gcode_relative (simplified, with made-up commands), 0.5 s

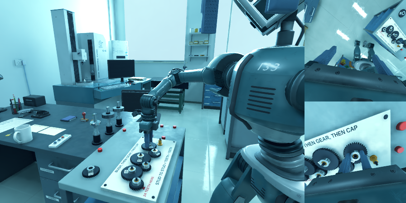R 374 -292 44, 0 1 -100, -51 -86 -1, 28. L 341 239 491, 0 0 -100, 0 -100 0, 110. Base. Camera 462 427 445, -14 -96 -26, -99 14 0

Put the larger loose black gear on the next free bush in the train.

T1 G91 G1 X-0.3 Y0.3 Z-3.3 A0.0 B0.0 C0.0 S0.0
